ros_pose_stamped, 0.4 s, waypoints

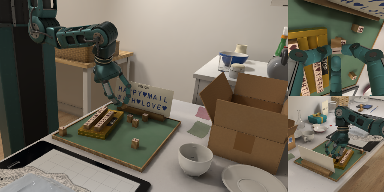R 359 114 76, 39 22 -89, 92 -6 39, 13, tips 0 -16 152, 16 9 152, -9 5 149. Base. Camera 923 -443 399, -60 72 -35, 75 65 8
pose: {position: {x: 0.3588, y: 0.1139, z: 0.0763}, orientation: {x: 0.694, y: 0.682, z: 0.224, w: 0.061}}
gripper: {position: 0.0131}
thumb: {thumb_x: 0.0000, thumb_y: -0.0161, thumb_z: 0.1524}
index: {index_x: 0.0160, index_y: 0.0092, index_z: 0.1523}
middle: {middle_x: -0.0086, middle_y: 0.0050, middle_z: 0.1486}
base: {forward: 0.0000, left: 0.0000, turn_left: 0.000}

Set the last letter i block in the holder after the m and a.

pose: {position: {x: 0.3544, y: 0.1073, z: 0.0765}, orientation: {x: 0.358, y: 0.906, z: 0.205, w: 0.096}}
gripper: {position: 0.0000}
thumb: {thumb_x: 0.0000, thumb_y: -0.0100, thumb_z: 0.1500}
index: {index_x: 0.0070, index_y: 0.0038, index_z: 0.1477}
middle: {middle_x: -0.0086, middle_y: 0.0044, middle_z: 0.1484}
base: {forward: -0.0002, left: 0.0000, turn_left: 0.000}
